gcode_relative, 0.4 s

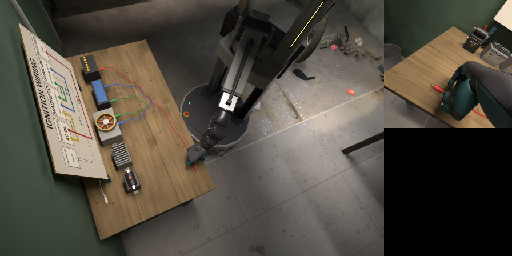R 636 209 851, 1 21 -98, 92 -38 -7, 2, tips 17 33 104, 18 63 105, 6 36 86, -9 32 78, -19 32 71. Base. Camera 1002 291 2019, -39 -18 -91, -66 74 14

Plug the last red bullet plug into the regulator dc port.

G91 G1 X0.4 Y10.8 Z-9.5
